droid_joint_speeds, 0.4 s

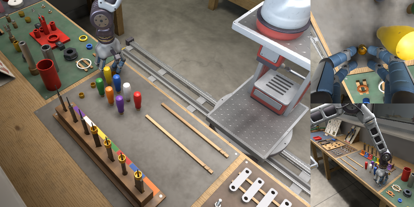R joints 41 61 90 0 29 -31, 664 -403 18, 0 0 -100, 98 -17 0, 21, tips 18 -18 146, 18 19 147, -18 19 147, -18 -19 146. Torso joints 532. Camera 1086 286 786, -44 -45 -78, -72 69 0

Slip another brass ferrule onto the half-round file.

[0.00, 0.01, -0.01, 0.00, 0.00, 0.00, 0.92, 0.000, 0.006, 0.000, 0.000, -0.006, -0.001, 0.000, -0.013, 0.000, 0.000, 0.011, 0.000, 0.000]
